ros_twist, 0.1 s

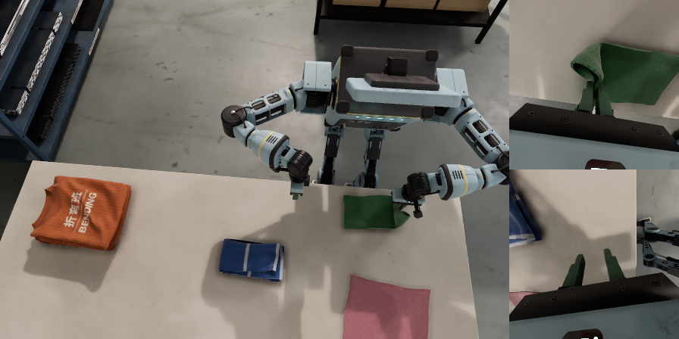R 419 -292 960, 9 0 -100, -100 1 -9, 36. L 419 123 901, 0 -5 -100, 0 -100 5, 6. Base. Camera 1071 -351 2418, -45 -7 -89, -10 99 -3

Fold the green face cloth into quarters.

right_twist: {linear: {x: 0.000, y: 0.000, z: 0.000}, angular: {x: 0.00, y: 0.00, z: 0.00}}
right_gripper: {position: 0.036}
left_twist: {linear: {x: 0.003, y: -0.118, z: 0.069}, angular: {x: 0.20, y: 0.01, z: 0.01}}
left_gripper: {position: 0.005}
cmd_vel: {linear: {x: 0.000, y: 0.000}, angular: {z: 0.00}}
